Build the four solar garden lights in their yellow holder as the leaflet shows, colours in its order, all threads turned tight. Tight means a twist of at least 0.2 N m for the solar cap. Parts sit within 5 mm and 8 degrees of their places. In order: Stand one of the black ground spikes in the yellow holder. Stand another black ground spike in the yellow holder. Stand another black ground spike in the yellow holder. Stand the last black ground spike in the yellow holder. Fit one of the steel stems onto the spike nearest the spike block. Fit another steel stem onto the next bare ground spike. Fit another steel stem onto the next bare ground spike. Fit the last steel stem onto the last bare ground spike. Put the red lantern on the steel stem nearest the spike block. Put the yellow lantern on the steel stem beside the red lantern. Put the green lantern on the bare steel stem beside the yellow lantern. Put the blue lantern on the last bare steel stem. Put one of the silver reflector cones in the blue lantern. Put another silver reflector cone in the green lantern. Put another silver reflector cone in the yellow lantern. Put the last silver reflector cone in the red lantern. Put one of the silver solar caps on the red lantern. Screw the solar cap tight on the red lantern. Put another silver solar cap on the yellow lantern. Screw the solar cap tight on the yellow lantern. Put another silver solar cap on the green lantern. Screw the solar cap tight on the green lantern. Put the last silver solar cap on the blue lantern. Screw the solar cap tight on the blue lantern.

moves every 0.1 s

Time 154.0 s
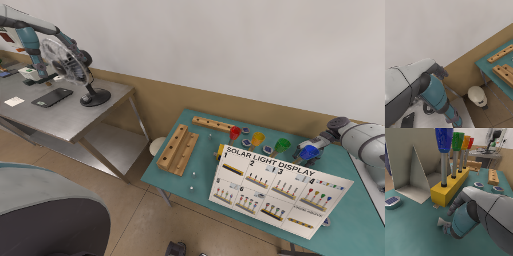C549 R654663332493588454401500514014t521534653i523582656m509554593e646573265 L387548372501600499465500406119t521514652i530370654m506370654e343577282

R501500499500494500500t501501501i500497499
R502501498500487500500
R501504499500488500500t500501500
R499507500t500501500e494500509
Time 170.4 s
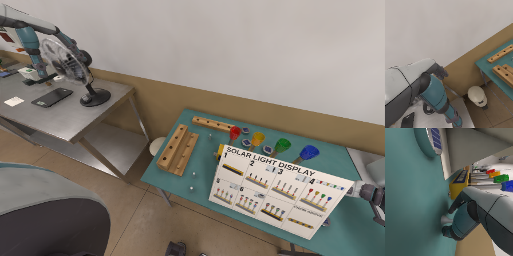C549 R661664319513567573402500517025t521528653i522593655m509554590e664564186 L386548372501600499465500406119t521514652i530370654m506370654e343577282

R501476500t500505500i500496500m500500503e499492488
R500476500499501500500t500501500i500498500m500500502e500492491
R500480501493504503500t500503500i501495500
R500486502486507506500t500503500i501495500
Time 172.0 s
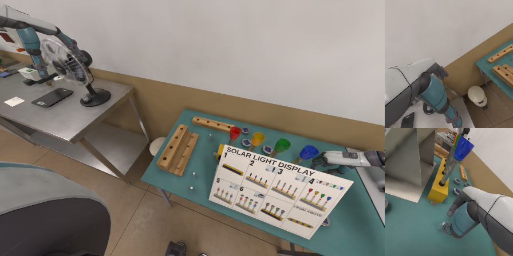C549 R661652320499600500418500557012t522535653i523581655m509554593e666563206 L387548372501600499465500406119t521514652i530370654m506370654e343577283

hold
hold
hold
hold
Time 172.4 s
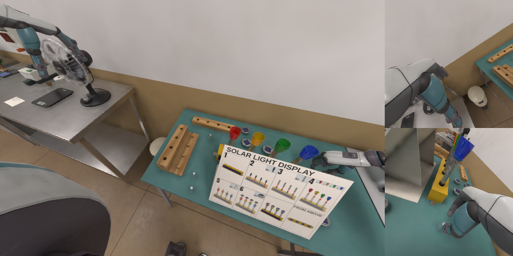C549 R661652320499600500418500557012t522535653i523581655m509554593e666563205 L387548372501600499465500406119t521514652i530370654m506370654e343578282

R502507499t500501500i500498500
R504515498t500502500
R503519499t500506499i501494499m500500497
R501518500t499500500i500499500m500500501
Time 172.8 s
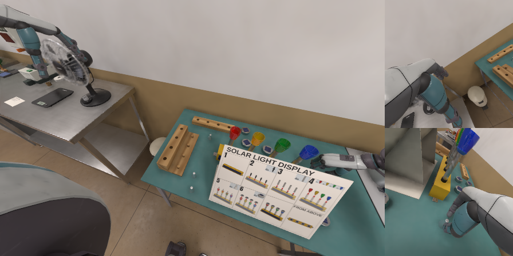C549 R662658320499600500418500557007t522538653i524577654m509554591e665565207 L387548372501600499465500406119t521514652i530370654m506370654e343578283

R500512500t500502499i500497499m500500499
Rt500499501i500502501m500500502
R500501499
Rm500500501
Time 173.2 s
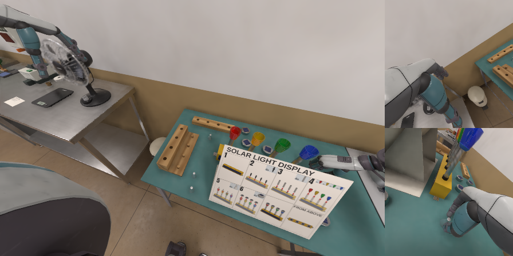C549 R662661319499600500418500557009t521538653i524579655m509554593e665566207 L387548372501600499465500406119t521514652i530370654m506370654e343578283

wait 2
Rt500503500i500497500
Rt500506500i500493500
Rt500506500
Rt500506500i501493500
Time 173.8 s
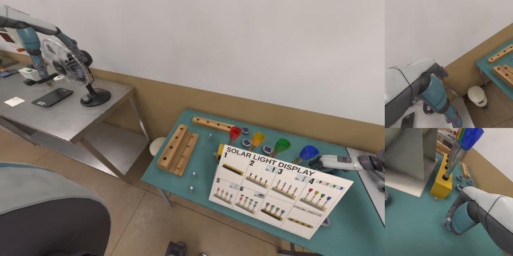C549 R662661319499600500418500557001t521542654i524574656m509554593e665566207 L387548372501600499465500406119t521514652i530370654m506370654e343578282

Rt500506500i501493500
Rt500503499i501496499
Rt500506498i501493497m500500497
Rt501508497i501492496m500499496
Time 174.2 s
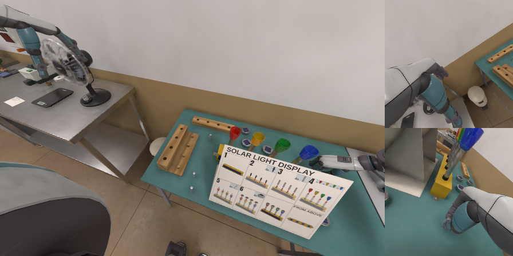C549 R662661319499600500418500557000t521543654i524572656m509554592e665566207 L387548372501600499465500406119t521514652i530370654m506370654e343578283

Rt501510497i501490497
Rm500500496
Rm500500496
hold
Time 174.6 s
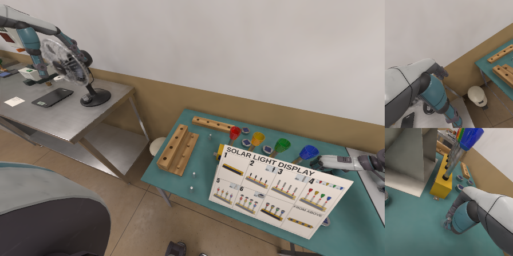C549 R662661319499600500418500557000t521544653i524571656m509554587e665566207 L387548372501600499465500406119t521514652i530370654m506370654e343578282

Rm500500496
hold
Rm500500496
hold
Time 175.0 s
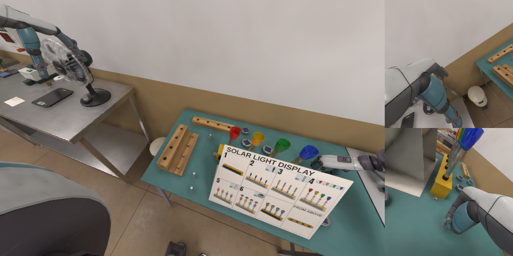C549 R662661319499600500418500557000t521544653i524571656m509554583e665566207 L387548372501600499465500406119t521514652i530370654m506370654e343578282

Rm500500497
R500499500
R500498500m500501498
R500494500
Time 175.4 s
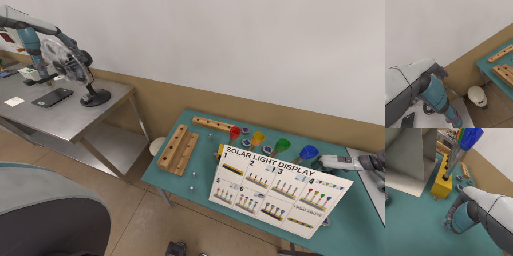C549 R662660319499600500418500557000t521544653i524571656m509554580e665566207 L387548372501600499465500406119t521514652i530370654m506370654e343578282

R500486500
R500476500500501500500
R498464501500502500500e504482491
R496453501500504500500
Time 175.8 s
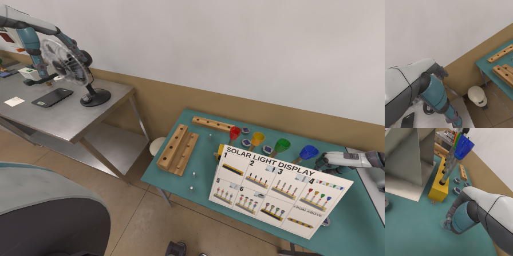C549 R662650319500600500418500558000t521544653i524571656m509555579e666561204 L387548372501600499465500406119t521514652i530370654m506370654e343577282

R493448501500505500500
R490449501500504500500
R486451501500504500500
R483452501500504501500
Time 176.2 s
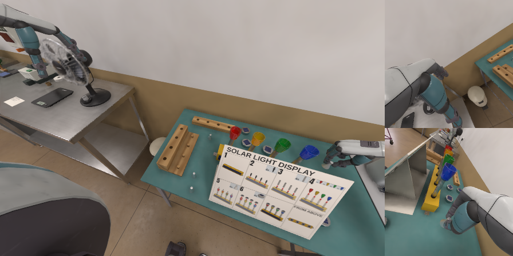C549 R658628319501600500423500563000t521544653i524571656m509555579e667554198 L386548372501600499465500406119t521514652i530370654m506370654e343577282

R479452502500505501500
R477454502500505500500
R473456502500504500500e501486494
R470459502500504501500
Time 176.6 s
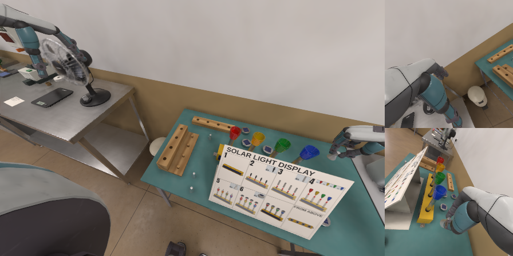C549 R648608320501600500427500569000t521544653i524571656m509555579e667548194 L386548372501600499465500406119t521514652i530370654m506370654e343577282

R466462503500504501500
R462466503500504501500
R460472503500504500500
R462481502500504500500t502509498m500501499
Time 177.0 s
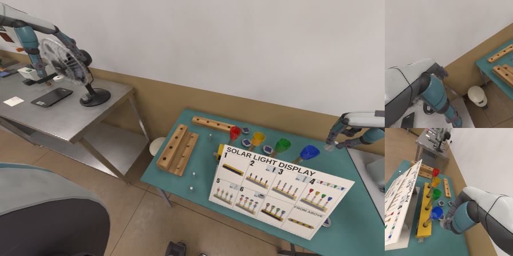C549 R632593321501600500432500573000t521544653i524571656m509555579e667545194 L386547371501600499465500406119t521514652i530370654m506370654e342577282

R469495502500503501500
R478506502500503501500
R488511501
R496509500
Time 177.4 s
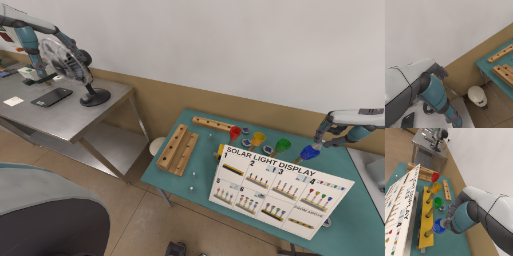C549 R622594322500600500435500576000t521544654i524571656m509556579e667546195 L386547371501600499465500406119t521514652i530370654m506370654e343577282

hold
hold
R500500500
hold
hold
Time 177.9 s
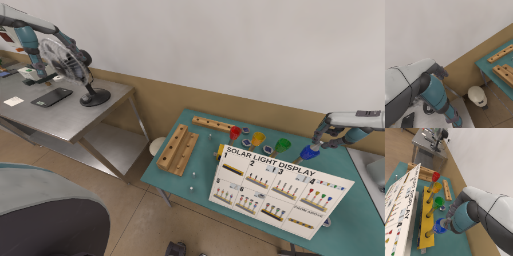C549 R621595322500600500435500576000t521544654i524571656m509556578e667546195 L386547371501600499465500406119t521514652i530370654m506370654e343577282

Li499500500m500508500
Li496500500m500532494
Li493500499m501562471
Li493500499m502564445
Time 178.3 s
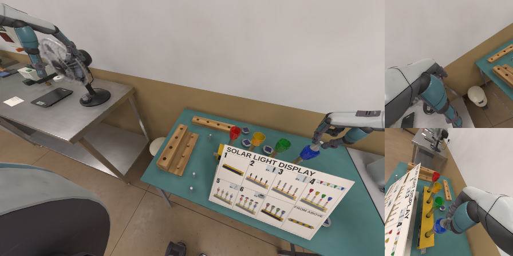C549 R621595322500600500435500576000t521544654i524571656m509556578e667546195 L386547371501600499465500406098t521514652i525371653m506420638e342577282

Lm502539452
Lm501513473
Lm501503491
Lm501501493
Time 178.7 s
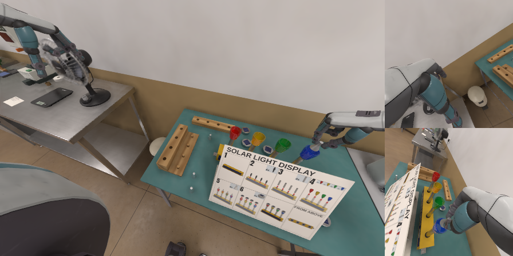C549 R621595322500600500435500576000t521544654i524571656m509556578e667546195 L386547371501600499465500406086t521514652i522371653m508445598e342577282

hold
R501502500
R502506499
R501512498
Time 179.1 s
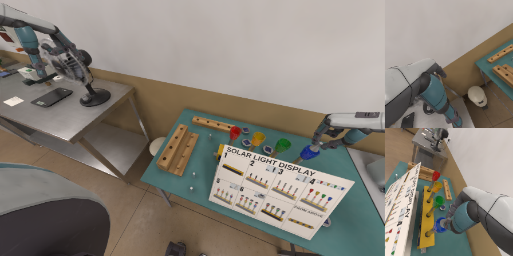C549 R622597321500600500435500576000t521544654i524571656m509556578e667546195 L386547371501600499465500406086t521514652i522371653m509445593e343577282

R501520498
R500520499t501504499i500495499
R500512500t499500500i500499500
R500504501t500499500i500501500
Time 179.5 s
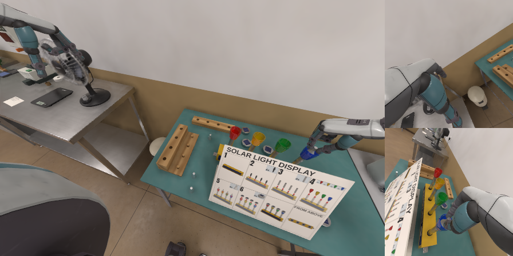C549 R622603321500600500435500576000t521543654i524572656m509556578e667548194 L386547371501600499465500406086t521514652i522371653m509445593e342577282

Rt500499500
Rt500499500i500501500
Rt500498500i500502500
Rt500494500i499506500m500500501
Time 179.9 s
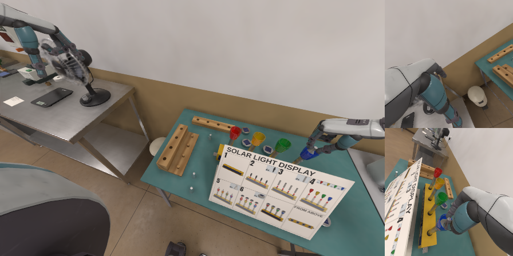C549 R622603321500600500435500576001t521543654i524573656m509556578e667548194 L386547371501600499465500406086t521514652i522371653m509445593e343577282

Rt500493500i499507499m500500502
Rt500493500i499507499m500499509
Rt500494500m500499506
R501494499t500492500i499508500m500499509 L507505501t500497501i500510502
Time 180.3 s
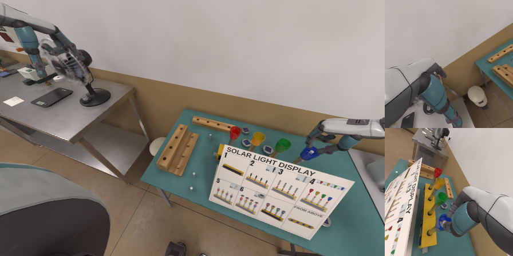C549 R622603321500600500435500576006t522539653i524577654m509555586e667548194 L387548371501600499466500406086t521514652i522371653m509445593e343577282

R502481499t500488500i499511500m500500506 L520513502500501500500t500493501i500514502
R507471498t500490500i499509500m500500506e500490497 L533521503500502500500t500490501i500515501
R515469495t500492500i499507500 L541527503500503500500t500489500i500512500
R522470492t500493501i499507501 L544530503500503500500t500490500i500511500
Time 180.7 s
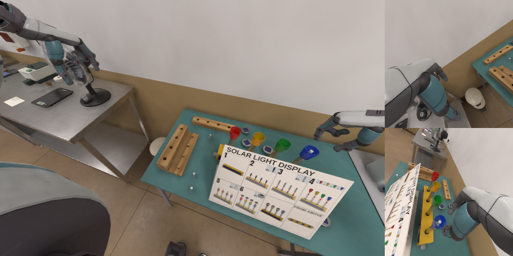C549 R627592320500600501435500576024t521527653i522588654m509554592e667545193 L401558373500600499463499407064t522502653i522390654m509445593e343579282

R525471491t500492501i499508501 L546532502500503500500t500490500i500511500
R524471492t500493500i499508500 L546531502500503499500t500490500i500511500
R519477494 L546532503500503499500t500489500i500511500
R512486496 L546532503501504499500t500488500i500510500
